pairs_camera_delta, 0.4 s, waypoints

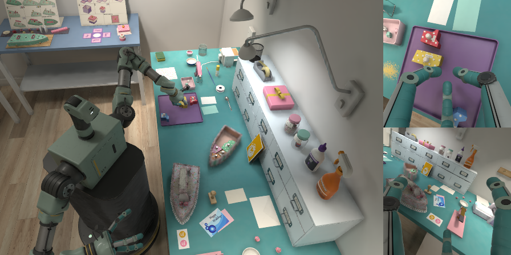R -214 396 1006, 87 -30 39, 46 75 -47, 142, tips 0 -82 147, 71 41 147, -71 41 147. L -60 -165 1709, 32 28 90, 78 46 -42, 24, tips 0 20 147, 17 -10 146, -17 -10 147. Base. Camera 1304, 3 -65 -76

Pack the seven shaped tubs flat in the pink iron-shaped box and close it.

R: position x=+0 y=+0 z=+0 | L: position x=-46 y=-31 z=+35 rotation rx=+4.9 ry=-1.3 rz=+10.6 grip=+1 thumb thumb_x=+0 thumb_y=+0 thumb_z=+0 index index_x=+0 index_y=+0 index_z=+0 middle middle_x=+0 middle_y=+0 middle_z=+0 | base forward=+0 left=+0 turn_left=+0.0
